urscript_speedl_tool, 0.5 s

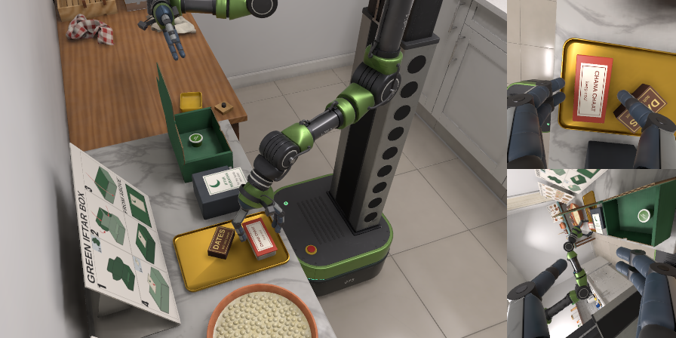R -231 717 1216, 37 44 -82, 1 88 47, 71, tips 0 -45 145, 12 44 146, -12 43 146. L 20 959 711, 9 97 -22, -93 0 -38, 77, tips 0 47 146, 12 -46 147, -12 -46 147. Base. Camera 1837, 0 72 70, 100 0 0

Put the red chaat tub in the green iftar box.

speedl(in_tool([0.000, 0.000, 0.000, 0.00, 0.00, 0.00]), a=5) # right
rq_move(110) # right
set_thumb([0.000, 0.000, 0.000]) # right
set_index([0.000, 0.000, 0.000]) # right
set_middle([0.000, 0.000, 0.000]) # right
speedl(in_tool([-0.009, 0.000, 0.045, 0.01, 0.00, 0.00]), a=5) # left
rq_move(99) # left
set_thumb([0.000, 0.000, 0.000]) # left
set_index([0.000, 0.000, 0.000]) # left
set_middle([0.000, 0.000, 0.000]) # left
set_base([0.000, 0.000, 0.000])
